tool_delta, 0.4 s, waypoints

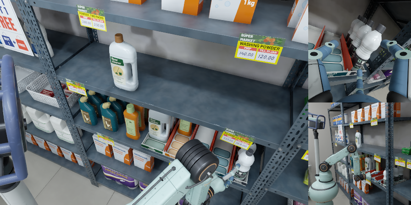R 347 942 543, 73 0 68, 68 1 -73, 112, tips 0 -64 146, 55 32 146, -55 32 147. Base. Camera 1071, 0 69 72, 100 0 0

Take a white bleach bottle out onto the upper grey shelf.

R493557480504500498501t500500500i500500500m500501500 B500500500
